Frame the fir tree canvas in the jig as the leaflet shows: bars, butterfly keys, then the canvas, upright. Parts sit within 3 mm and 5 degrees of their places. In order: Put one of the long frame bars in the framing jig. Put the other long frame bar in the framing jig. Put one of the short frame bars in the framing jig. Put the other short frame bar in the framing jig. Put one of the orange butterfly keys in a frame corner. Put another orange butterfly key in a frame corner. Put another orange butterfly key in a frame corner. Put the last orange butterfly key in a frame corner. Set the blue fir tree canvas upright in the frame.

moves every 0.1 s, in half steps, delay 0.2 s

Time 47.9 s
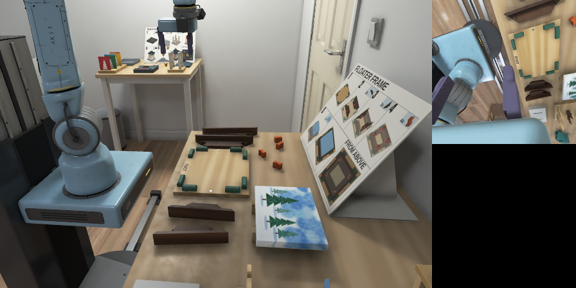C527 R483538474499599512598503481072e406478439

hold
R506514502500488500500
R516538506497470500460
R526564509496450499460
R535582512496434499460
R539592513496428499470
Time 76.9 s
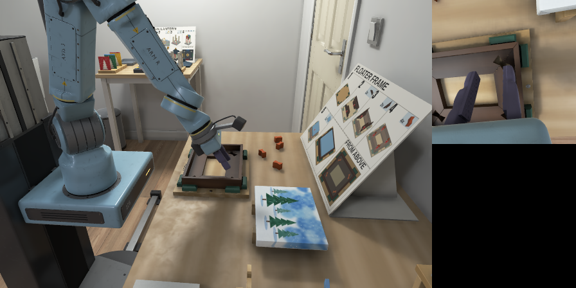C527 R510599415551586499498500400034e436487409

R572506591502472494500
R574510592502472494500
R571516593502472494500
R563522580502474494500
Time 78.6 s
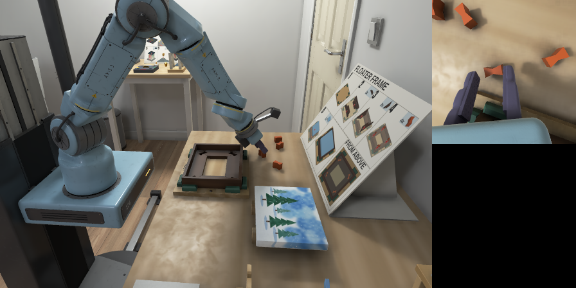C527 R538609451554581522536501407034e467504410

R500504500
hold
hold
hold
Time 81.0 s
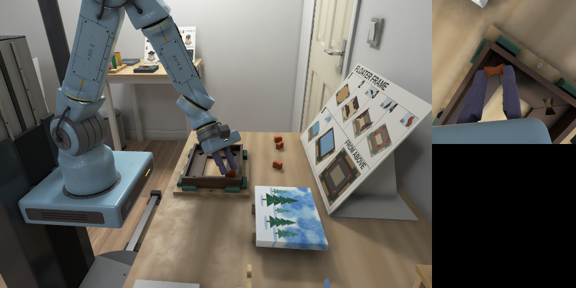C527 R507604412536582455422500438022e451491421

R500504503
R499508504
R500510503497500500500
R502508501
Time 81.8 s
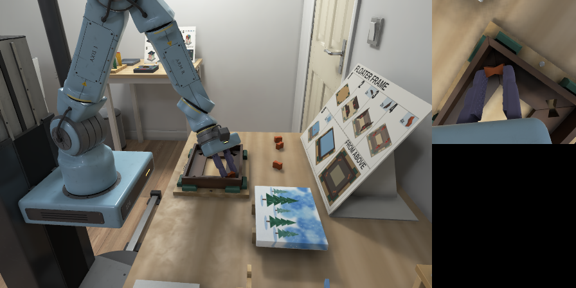C527 R507607413536581454422499438022e454492421

hold
hold
R500502500500500500510
R500502500500500500503
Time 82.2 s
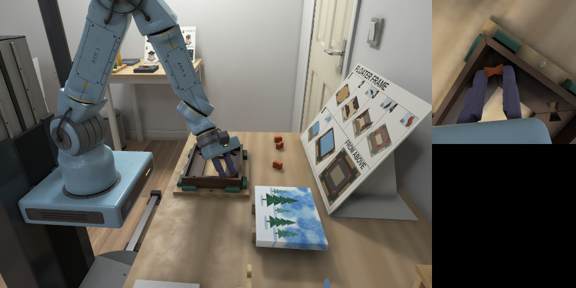C527 R507608413536581454422499437022e455493420

R500500500
R500496500
R498492499
R498476499
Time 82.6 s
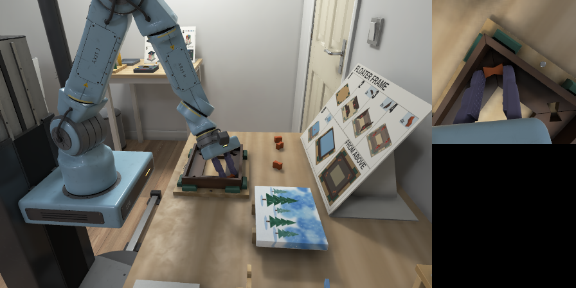C527 R507609413536581454422499437026e456493420

R503462503500500500508
R519460524498500499500e477486514
R540468548497498497500
R556480567497496497500
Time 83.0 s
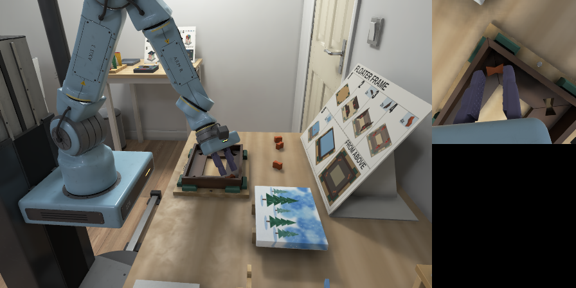C527 R507604413536581454422499438026e451490422

R564490576495496496500
R567498581494496495500
R567500581494496495500
R566502580495496496500
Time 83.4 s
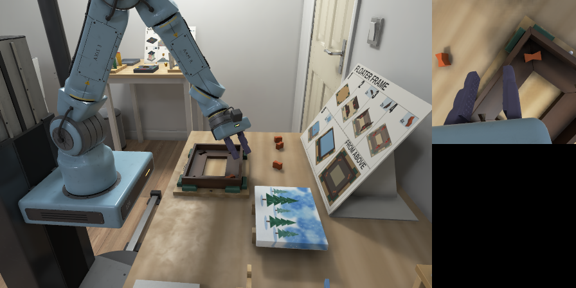C527 R517599425539579453423499436034e455492426

R566506580495496496500
R567508581494494495500
R566510580495494493500
R564514579497496495500e551546542
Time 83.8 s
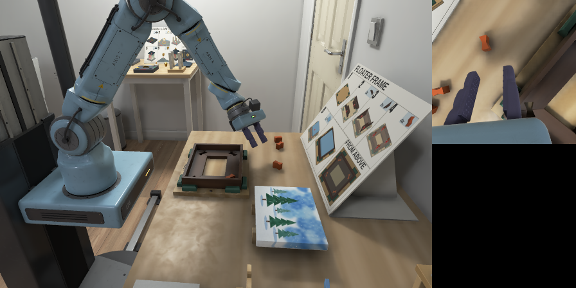C527 R532600443542576451425499434034e467499435

R562518575495496496500
R548522557495496496500
R531522540
R516514519
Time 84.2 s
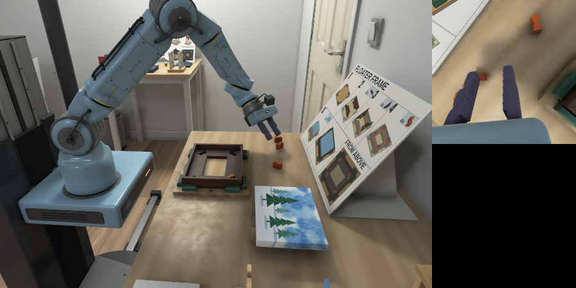C527 R546603459546573449427499432034e478509445

hold
hold
hold
R501512498
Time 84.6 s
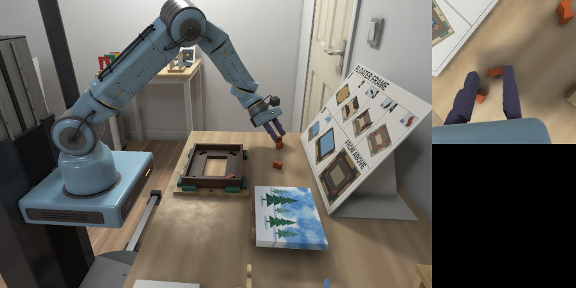C527 R550606465548571449428499431034e482514449

R503522497
R503524500
R503518503
R503514503
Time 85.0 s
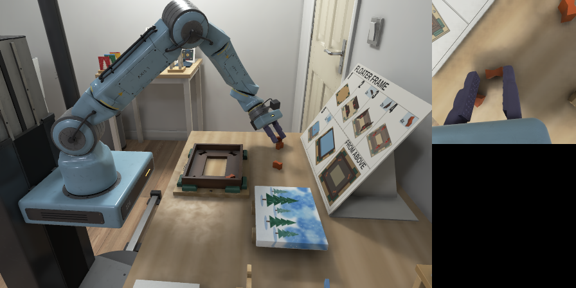C527 R551609464548572449428499431034e483515449

R502510501500500500466
hold
hold
R500500500
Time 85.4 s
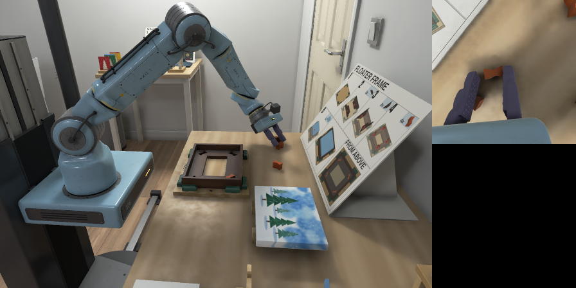C527 R551612465548571449428499431032e485517450

hold
hold
R498496499500502500500
R491478492500508500500
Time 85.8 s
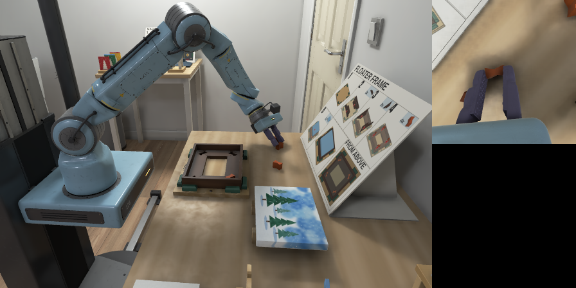C527 R551612465548571449428499431023e485517450

R477458480500516500500
R449452458500536500500e472466487
R425458440500554500500e472466484
R411466432500566500500
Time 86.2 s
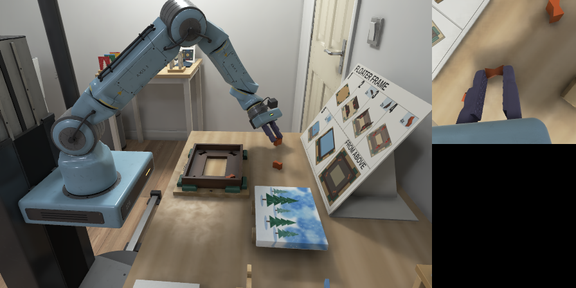C527 R547606462543571445422499438022e482514449

R405474429499568502500
R404482431499568502500
R404486431499570502500
R401490428500572500500
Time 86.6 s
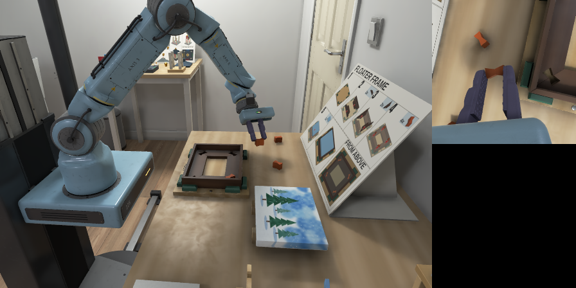C527 R528599448514571431402499479022e476506446

R401494431500570500500e481482455
R404498433499570502500e482484450
R403504435499570502500e481488449
R404512436500570500500
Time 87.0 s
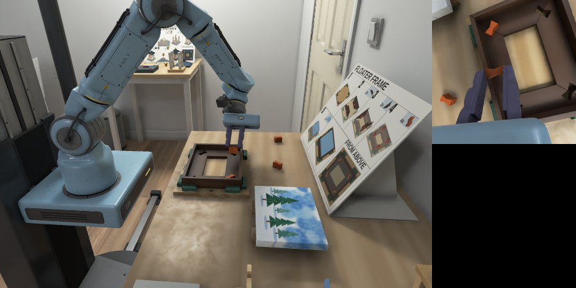C527 R508597433478571433405499530022e471501438

R411520441500564500500
R436532455499548502500
R460536473499530502500
R484524488500514500500
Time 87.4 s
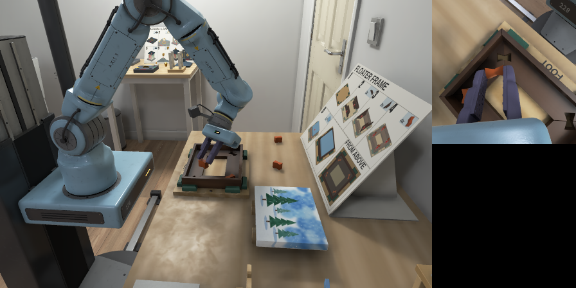C527 R488600420449570450430499571022e466499427

hold
hold
hold
R500506503500502500500
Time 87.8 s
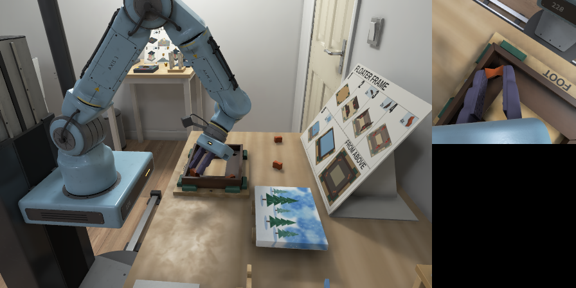C527 R484604418444570456437499578022e468501424

R499510504
R500510503
R500510500
R500512500
R500512500
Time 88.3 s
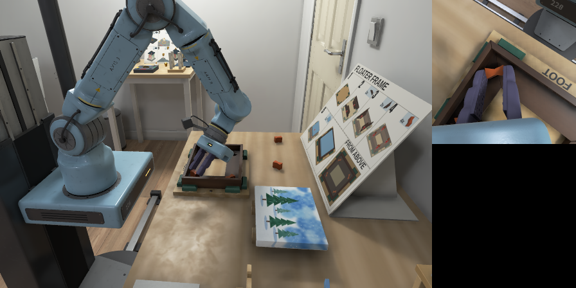C527 R484605419444570456438499578022e469502423

R499510502
R500510500
hold
R500504500
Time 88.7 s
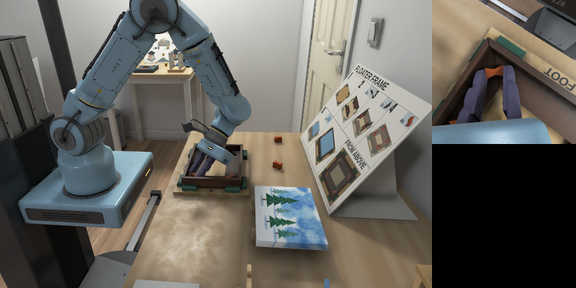C527 R484608419444570456438499578022e471503423

hold
hold
R500504500502500501510
R500504500502500501503
R500502500501500498500
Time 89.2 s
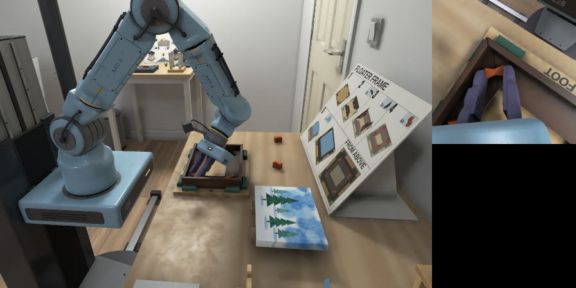C527 R484608419443570456438499578022e471504423

R497496500
R499484502
R500464500
R517456514500514500508
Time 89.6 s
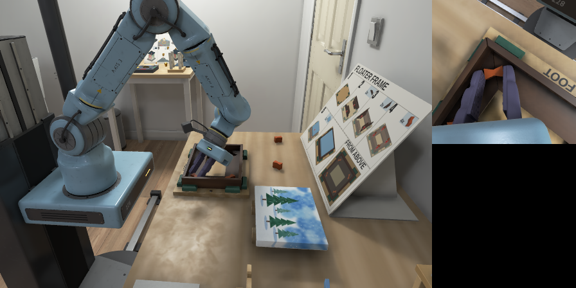C527 R484608419443570456438499578026e471503423

R544464541500540500500
R570478563502562501500
R581488575502572501500
R587496580500576500500e558554491
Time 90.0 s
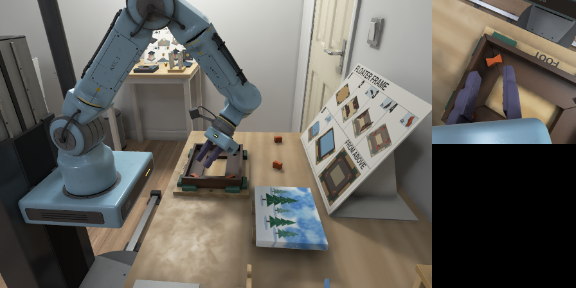C527 R490600425436570468454499589034e469502424

R591500581499578502500
R594502581502580501500
R593504582502578501500
R596504582500580500500
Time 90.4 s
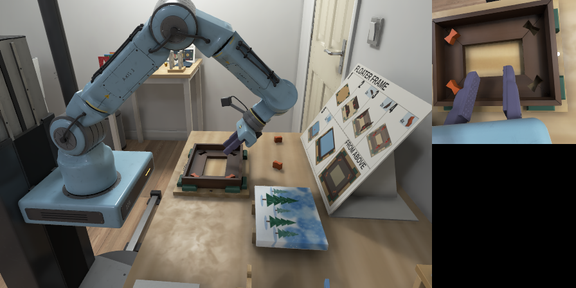C527 R509598441428569507509499600034e480512423

R598506582500580500500
R598506579501578498500
R598510576501578498500
R601512579500580500500
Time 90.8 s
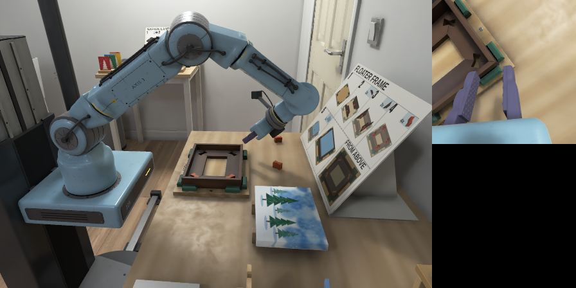C527 R530599458443569544561500579034e488521425

R601514576500580500500
R591518565500570500500
R567522547500554500500
R543520529500534500500
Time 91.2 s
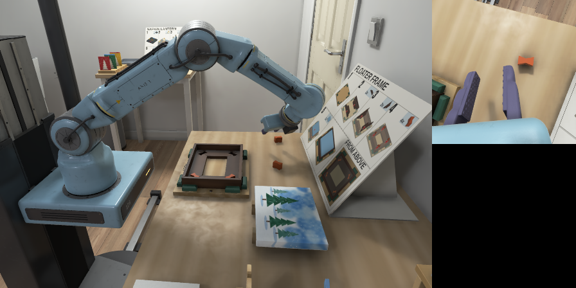C527 R551602475475569568594501534034e492526431

R519512514500516500500
hold
hold
hold
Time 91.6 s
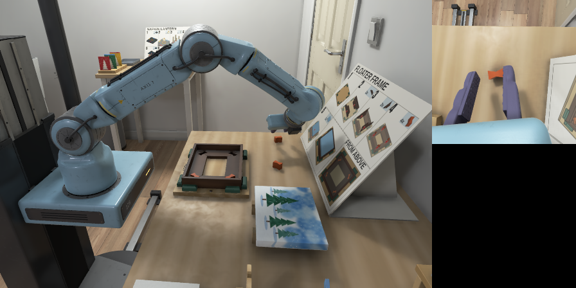C527 R559605480489569571599502513034e493528436

R498514499500502497500
R497528497498502496500
R497530497
R496522499
R497514500
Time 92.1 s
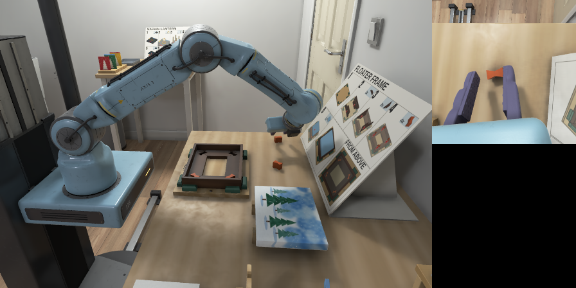C527 R559608480491570571599500512034e494528435

R498508499500500500466
hold
R500502500
hold
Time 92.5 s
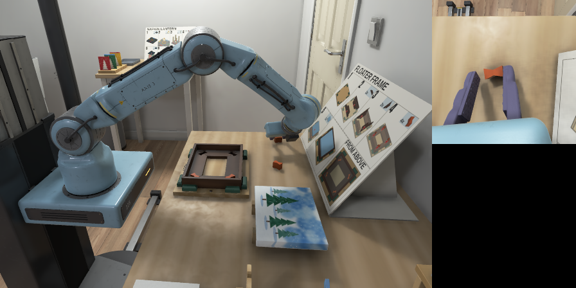C527 R558611480491570571599500513032e494529435

hold
hold
R498498499500502500500
R490478494500508500500
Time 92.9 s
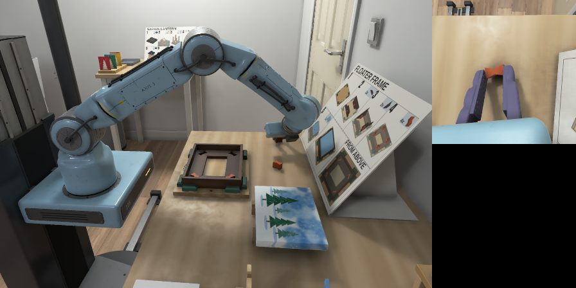C527 R558611479491570571599500512023e494529435

R479456485500514500500
R461444469500526500500
R444448457500538500500
R432450450500546500500
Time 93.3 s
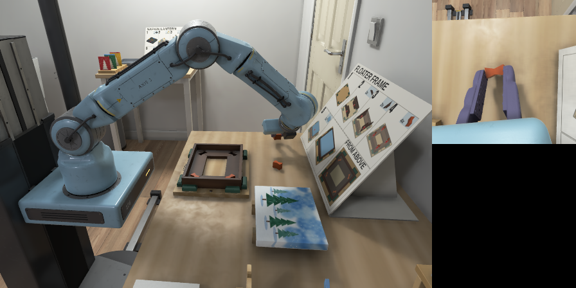C527 R556607478495570571600500507022e491524434

R428456446500548500500
R425464443500550500500
R420470439502554501500
R420482439502554501500
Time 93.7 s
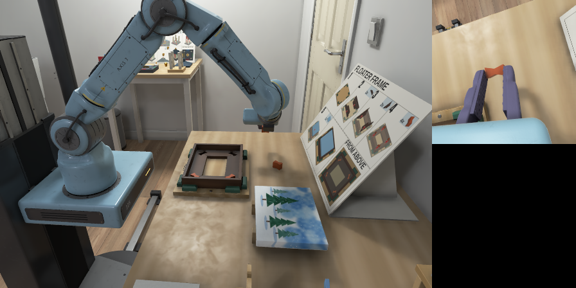C527 R543596468518570569597500475022e473504430

R419496438502556501500
R426520445500550500500
R441544455500540500500e482492511
R459556465502530501500e517506517
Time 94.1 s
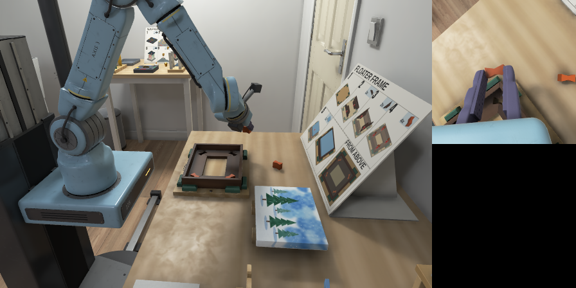C527 R525592455544570556579500438022e452490429

R479556482500518500500
R494544492
R498522499
hold
